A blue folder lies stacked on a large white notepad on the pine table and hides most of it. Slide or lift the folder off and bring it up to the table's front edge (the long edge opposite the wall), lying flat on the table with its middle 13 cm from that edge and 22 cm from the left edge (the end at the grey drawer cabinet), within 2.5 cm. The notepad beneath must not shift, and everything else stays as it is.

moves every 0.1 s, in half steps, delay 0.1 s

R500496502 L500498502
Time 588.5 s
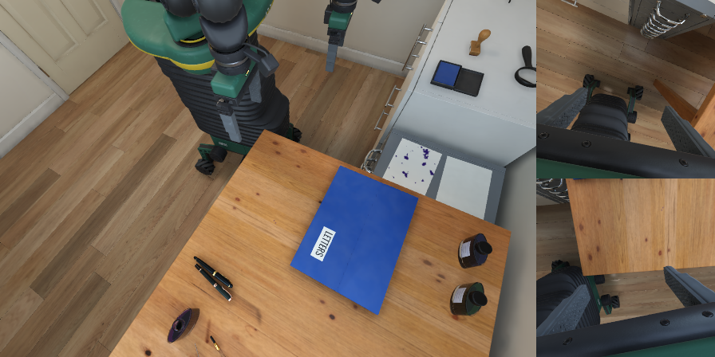C563 R478615351500600500464500407110e448508413 L541640429500600500464500407110e505525482

hold
Le515502509
R498498504 L498496504e524502518
Le523504516
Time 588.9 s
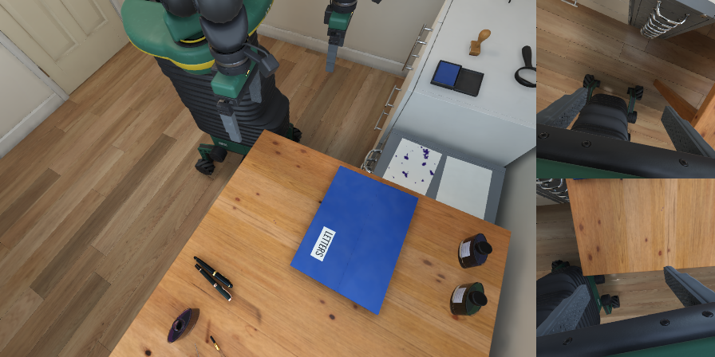C563 R478615351500600500464500407110e448508413 L541640429500600500464500407110e508525483

hold
hold
hold
B500498499
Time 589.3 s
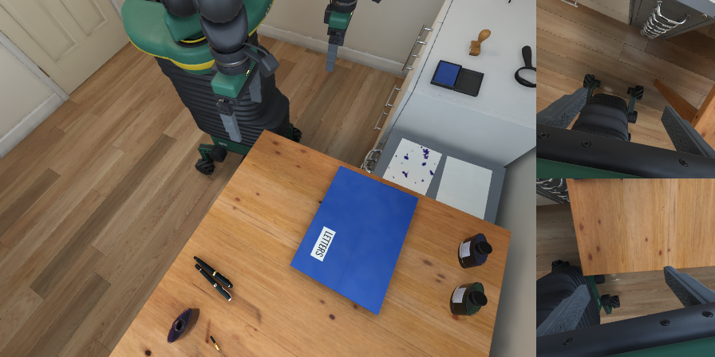C563 R478615351500600500464500407110e448508413 L541640429500600500464500407110e509525485

B498491498
B496481496
B494471494
B492462492
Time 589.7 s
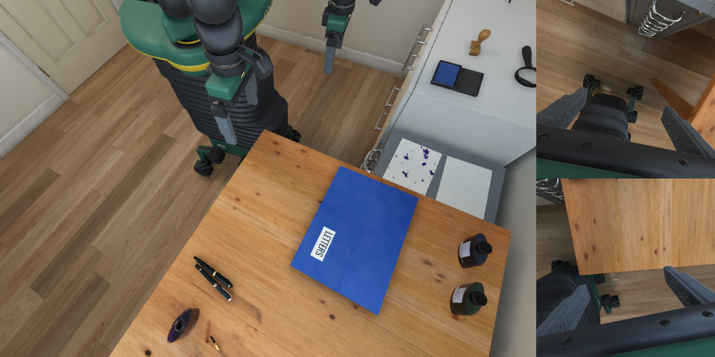C563 R473614346499600499463499407110e443508406 L537640423500600499463499407110e505525477

B490454490
B489448488
B488443486
B487440486
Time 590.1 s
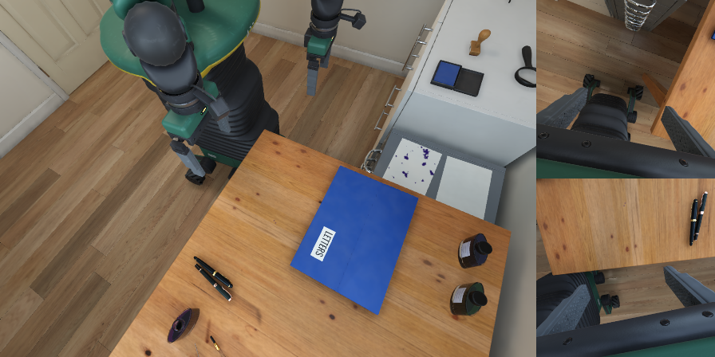C563 R454615324500600500460500409110e428508386 L522640399500600500460500408110e492526455

B486437485
B486435485
B486435485
B486438486
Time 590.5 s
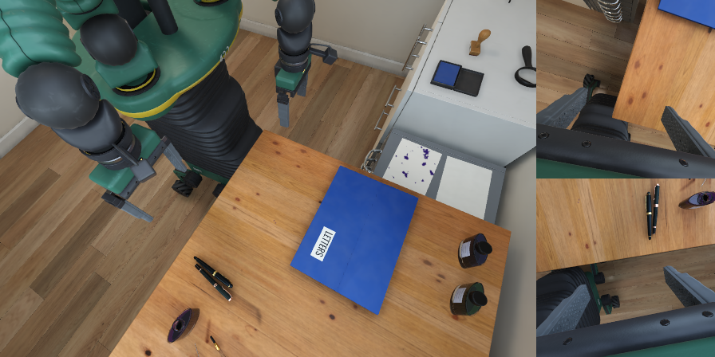C563 R434615302500600500456500410110e412508369 L504640375500600500456500410110e479525435

B487441486
B489446487
B490452489
B491460491
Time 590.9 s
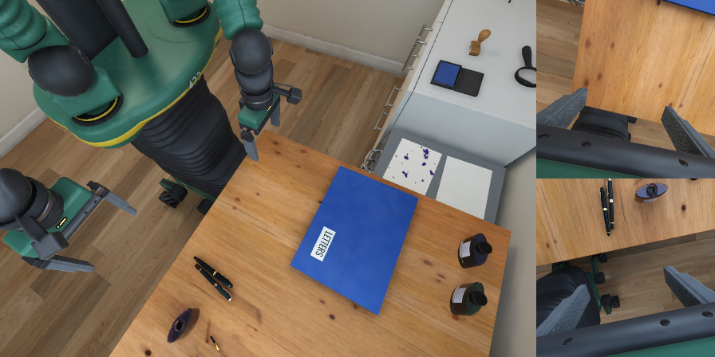C563 R411615280500600501452501412110e393508348 L485640350500600501452501412110e462525411

B493468492
B495477494
B497486497
hold
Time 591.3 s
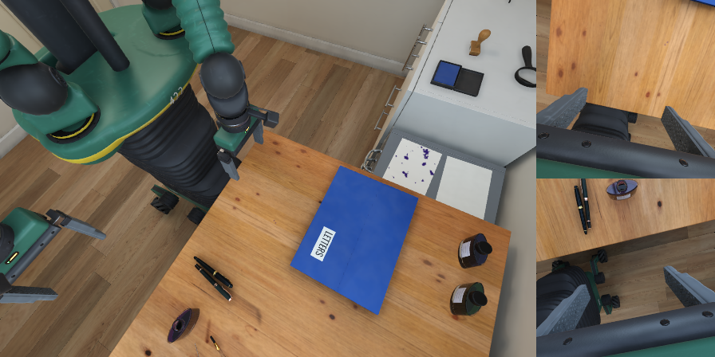C563 R400615270500600500450501413110e381508337 L474640338500600500451501413110e452525399

hold
R527504508498500498460 L523502514498500498460 B500500500
R554518507497500494460 L543508518497500494460
R576532505495500491460 L558514519495500491460
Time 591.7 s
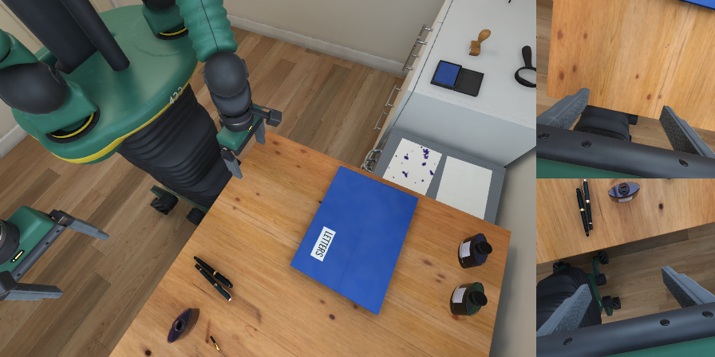C563 R406617271502600499450500413090e381508335 L479641340502600499451500413090e452525398

R592538504493500489460 L572518521495500490460
R600540505493500487460 L580520525493500487460
R604538507493500487460 L580520527493500487460
R604538509493500487460 L580520529493500487460
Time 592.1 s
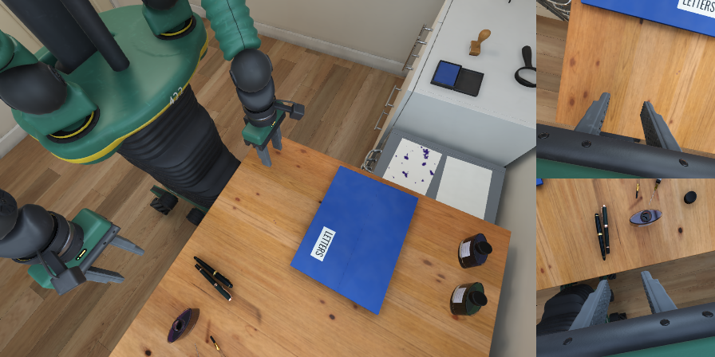C563 R427626271509599495450500413033e389511330 L496646344510599495451500413033e457527400

R602540507491500485468 L580520527491500487468
R602542505491500485500 L578520525491500485500
R602542503491500485500 L576520523491500485500
R602542503491500483500 L576522521491500485500
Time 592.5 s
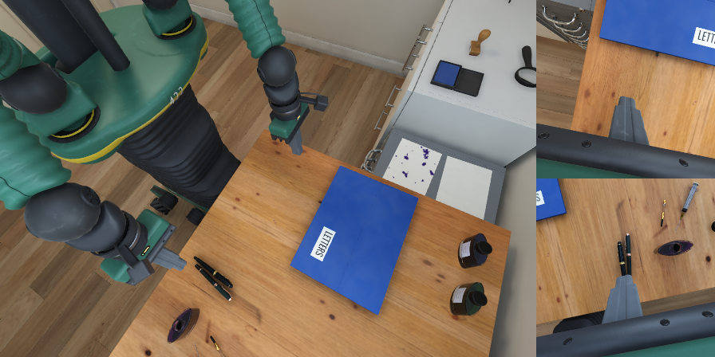C563 R449636272518598489450500413000e399516324 L513651349520597489450500413000e463530401

R600544501489500483500 L578522521491500485500
R600546499489500483500 L577524519491500485500
R601546497489500483500 L575526517491500483500
R599548495490500481500 L573526515490500481500
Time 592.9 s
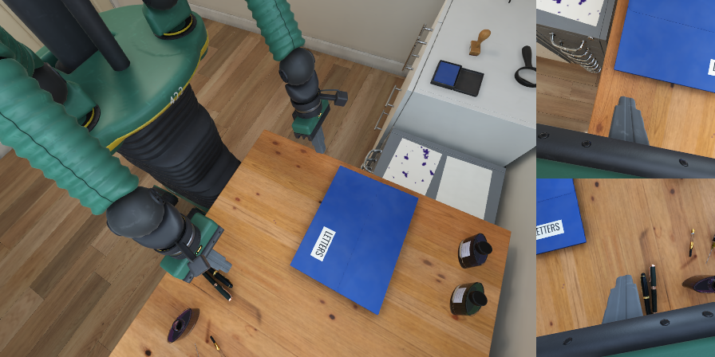C563 R468645272528595484450500413000e407522320 L528656353528594484450500413000e468534402

R597550495488500479500 L571528512488500481500
R593552490486500479500 L570530508488500481500
R594554486486500479500 L570532504488500479500
R590556482486500477500 L566534498488500477500
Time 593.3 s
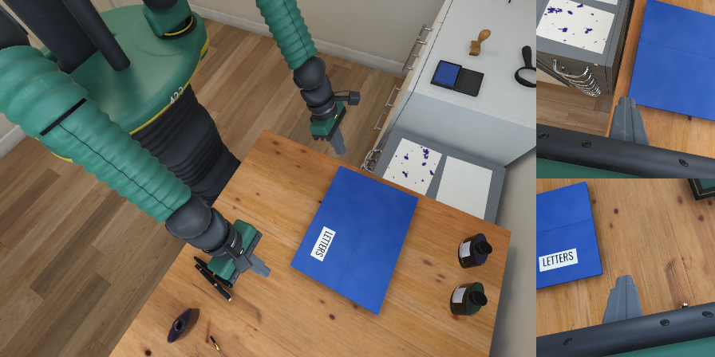C563 R491659270542587476450499413000e421538314 L545664355542587475450500413000e475544399

R582558477486500475500 L559534493486500477500
R566550478488500477500 L545530490488498479500
R546538480489500483500 L531522491489498483500
R523518488493500489500 L515508493495500490500
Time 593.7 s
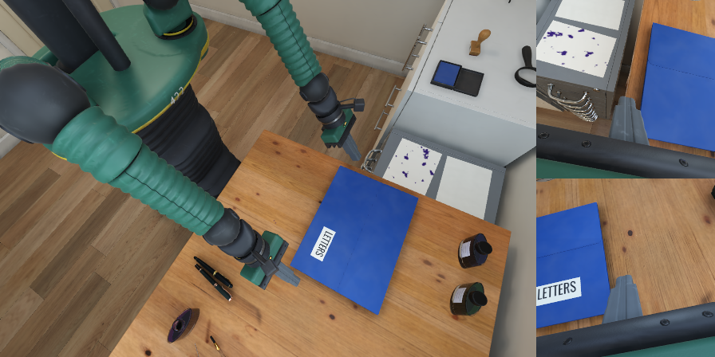C563 R505670266553579470450500413000e426551308 L555671353553579469451500413000e476552394

L502500498
hold
hold
hold
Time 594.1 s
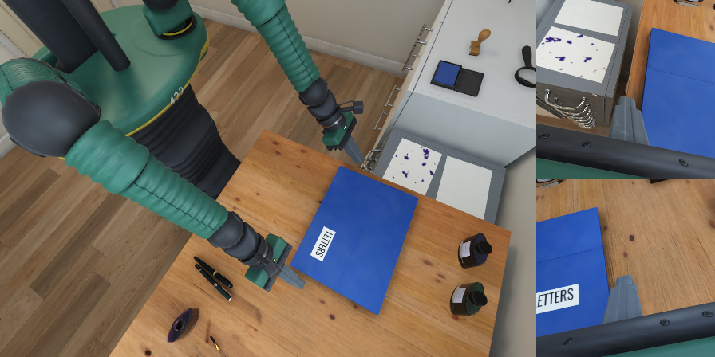C563 R507671265555577468450500413000e427555306 L556671353556577468450500413000e476555391

hold
L498498504
R498494502
L498496504
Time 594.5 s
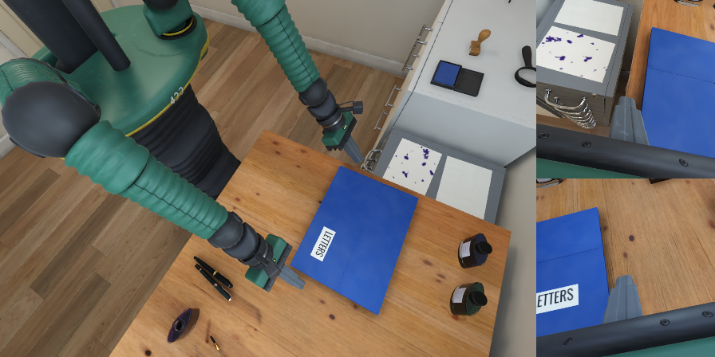C563 R507671264555577468450500413000e427555306 L556672353556577468450500413000e475555391

hold
hold
hold
R525504492500498500500 L523502486498500500500
R552512483 L547510468
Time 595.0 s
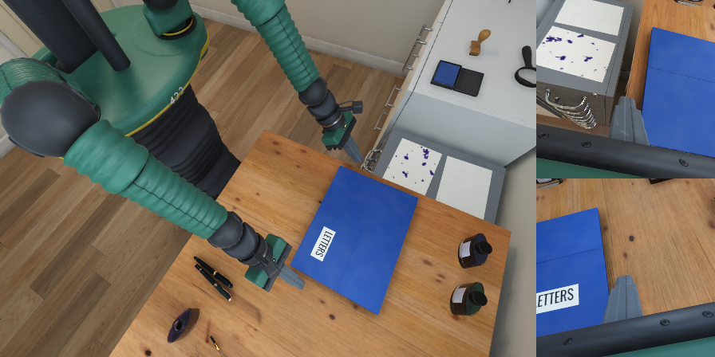C563 R508672264556577468451500413000e428557306 L558672352556577468450500413000e477557392

R566518478 L556518459
R568520480500500498500 L554520457500498500500
R555514487 L542514462
R541508496 L525508468
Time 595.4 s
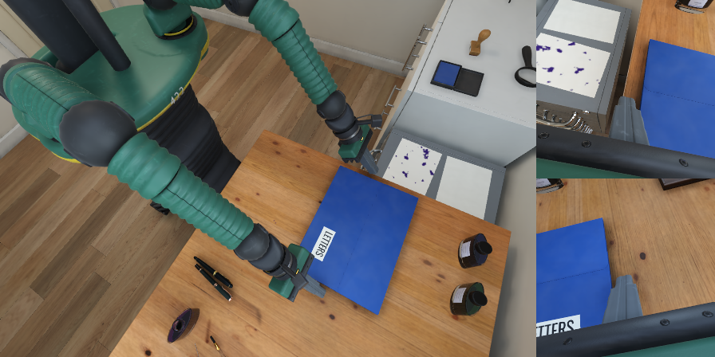C563 R522677259556577469451500413000e434569309 L569677343556577469451500413000e482569393

R524502506 L508500477498500498500
R513498515 L495496486
R503494512 L491496491
R503492510 L493494493
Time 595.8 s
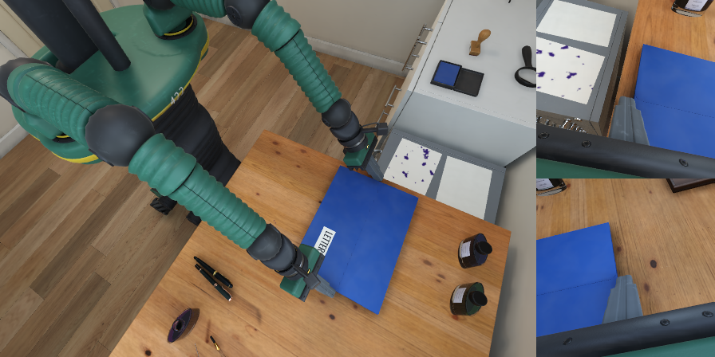C563 R526677260556577468451500413000e437572312 L571677340556576469452500412000e482573392

R503486508500498500500 L493486491
R503480508 L493480491
R501478510 L493476493
R501478510 L493478493
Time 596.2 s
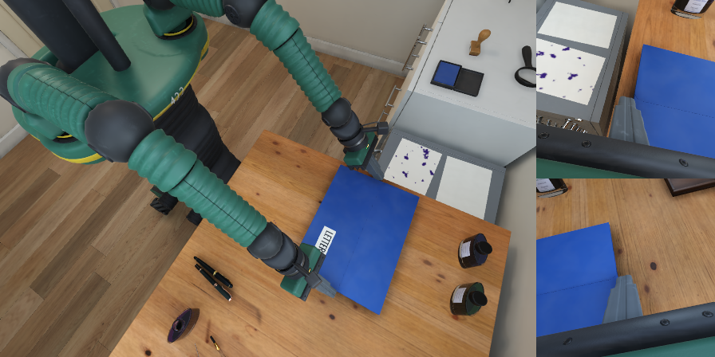C563 R526675260556577468451499413000e437570313 L570675340557577469452500412000e481571392

L495482493
R503490510
hold
hold
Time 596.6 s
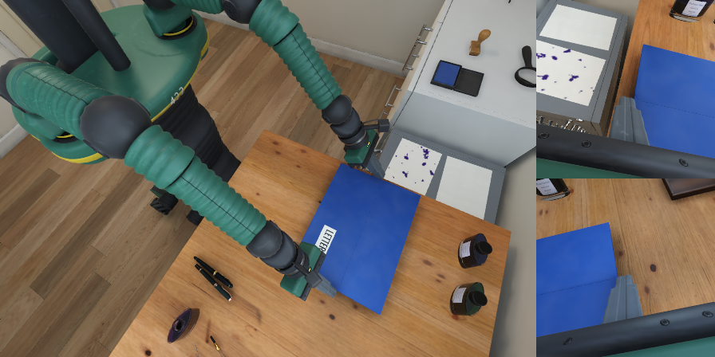C563 R526673260556577468451499413000e437569313 L571674340557577469452500412000e481569392

R491496513 L482494496
R478496520 L470494503
R465494527 L455494510
R453492532 L444492515
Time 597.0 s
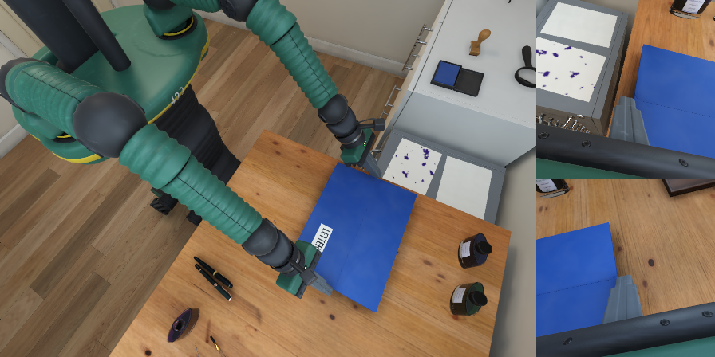C563 R523674262556577468451499413000e436567312 L567674341557576469452500412000e480567391

R440494539 L432494520
R432496542 L423494525
R428494546 L417494529
R421494549 L413494532e452468474
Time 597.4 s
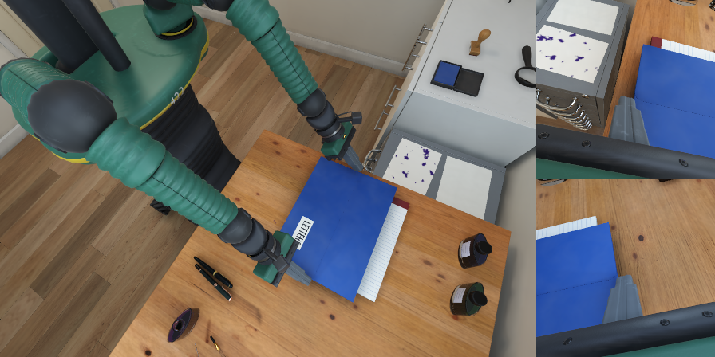C563 R507673269556576467451499413000e429555308 L552673348557576469452500412000e470557385

R417496551 L407496534
R413496552e458472474 L402496535
R411496554e458474474 L402496537e459472486
R409496554e464478479 L402496537e476470500
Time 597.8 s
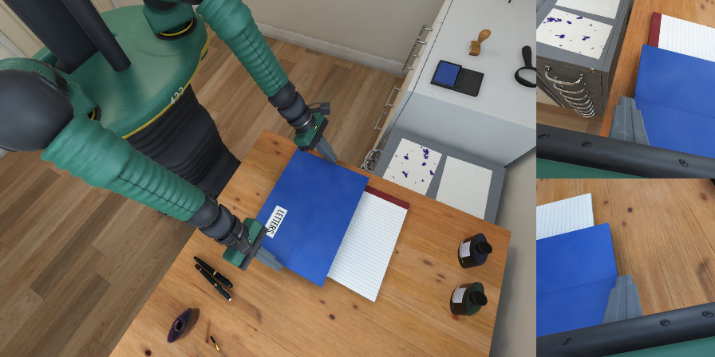C563 R488673278556576467451499413000e420548304 L532673357557576469452500412000e459551380

R411498554e469484483 L400498537e485472507
R413502554 L402502537e493478509
R421508551 L413508532e499490506
R434512544 L427512526e508500505
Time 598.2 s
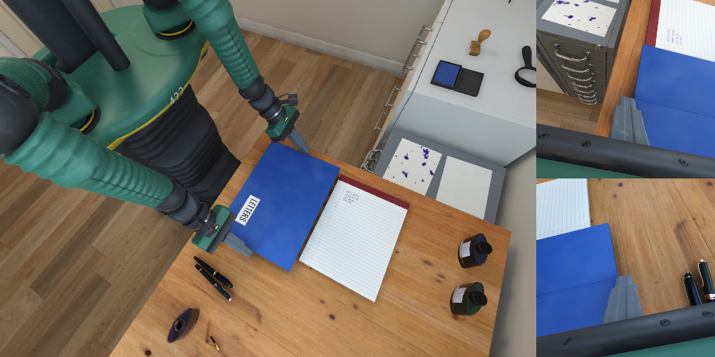C563 R469674287556576467451499413000e415546300 L513674366557576469452501412000e457546381

R453514534 L444514517e508510499
R472514526 L461514509
R488512519 L478514502
R497512514 L488512497
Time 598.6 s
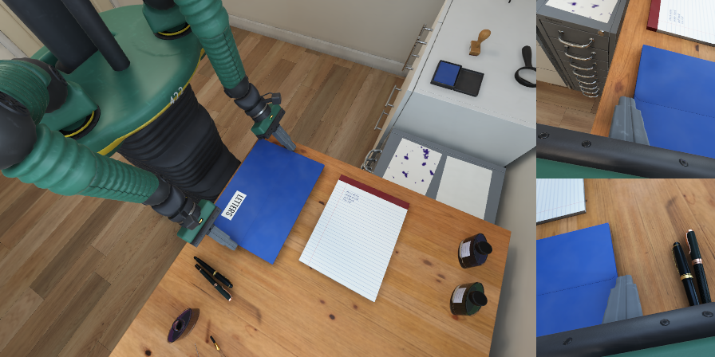C563 R461678290555577467451499413000e414549298 L506678370557576470452501412000e458548380

hold
hold
R500498504 L498500500
R496496498504498500500 L503498506500502504500
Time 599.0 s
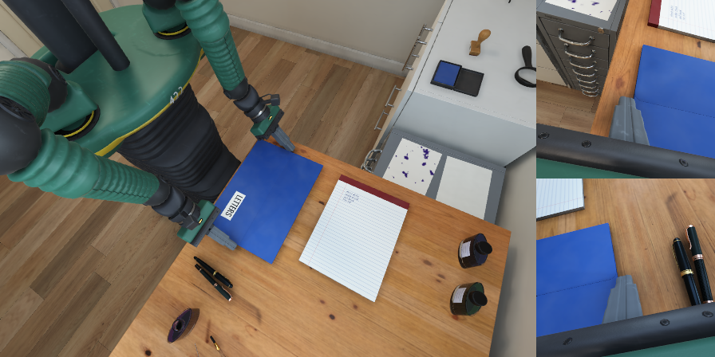C563 R461679290556576468451499413000e414551297 L505679370557576469452500412000e458550380

R491486489506498505500 L509488515501502506500
R489470483505500509540 L512472523503500508540
R490452481505500510540 L510452523505500510540
R487438483507500513540 L510438523507500513540
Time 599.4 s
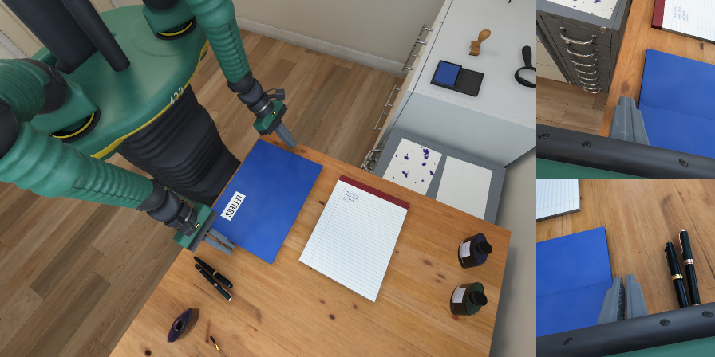C563 R459675287553580471451500413014e411546297 L507675372553580470451500413005e460546384

R489434485507500513540 L510434521507500513540
R491436487507500511540 L509438517507500513540
R495450491505500509540 L507452511505500509540
R496466496503500506540 L503468506503500506540
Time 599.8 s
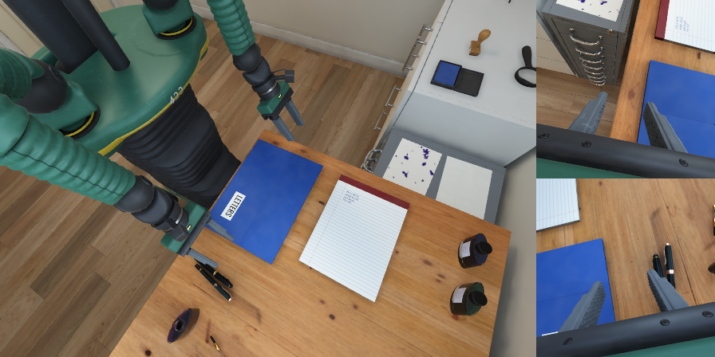C563 R457661284545586475452500413078e402529307 L510661376545585475451500413070e457528398

R498482498502500504532 L502484504502500504540
hold
hold
R500498502
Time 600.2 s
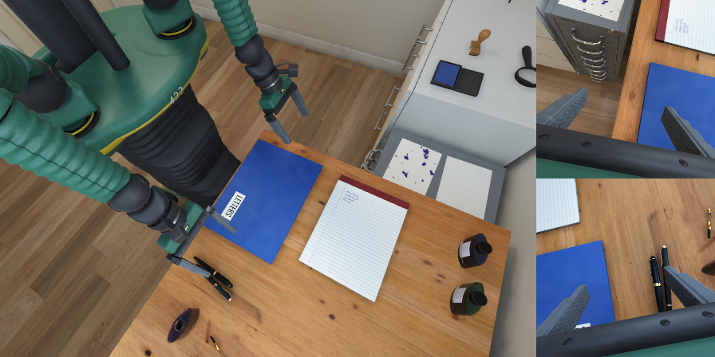C563 R457660283544587476451500413110e401527309 L510660377544587475451500413110e456526400

hold
L498496502
hold
hold
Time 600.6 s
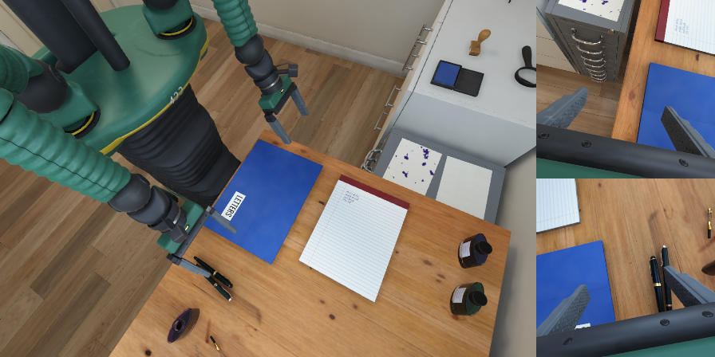C563 R457660283544587476451500413110e402527309 L510660377544587475451500413110e456526400

hold
hold
hold
hold
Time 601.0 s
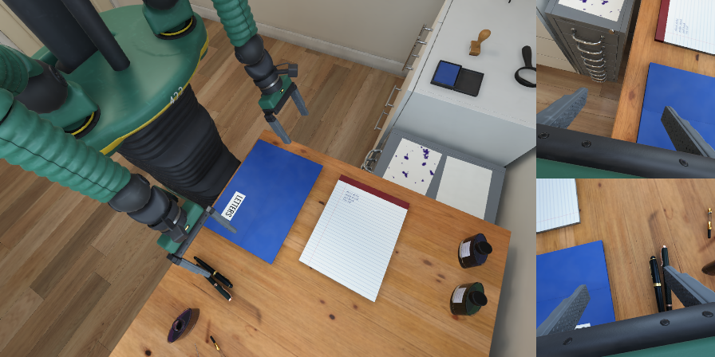C563 R457660283544587476452500413110e402527309 L510660377544587475451500413110e456526400

done
